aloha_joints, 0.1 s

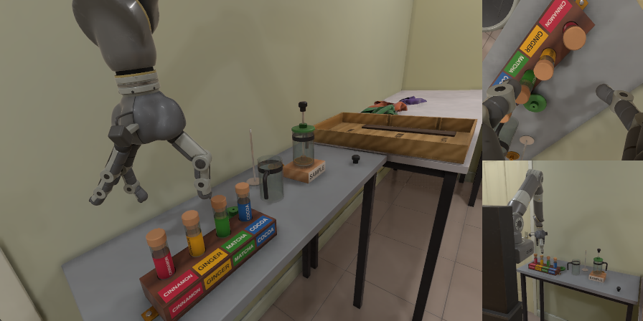R joints 5 42 17 105 -37 41 -10, 598 61 186, 3 -6 -100, 87 49 0, 98, tips 0 -66 176, 30 120 161, 0 55 178, -30 124 157. Torso joints 930. Base. Camera 250 297 382, 56 -75 -36, -82 -56 -10
[0.093, 0.729, 0.300, 1.840, -0.648, 0.720, -0.182, 0.64, 0.000, -0.066, 0.176, 0.030, 0.120, 0.161, 0.000, 0.055, 0.178, -0.030, 0.124, 0.157, 0.930, 0.000, 0.000, 0.000]

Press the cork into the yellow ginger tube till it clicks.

[0.123, 0.613, 0.329, 1.936, -0.620, 0.739, -0.203, 0.59, 0.000, -0.059, 0.176, 0.030, 0.125, 0.157, 0.000, 0.055, 0.178, -0.030, 0.124, 0.157, 0.931, 0.000, 0.000, 0.000]
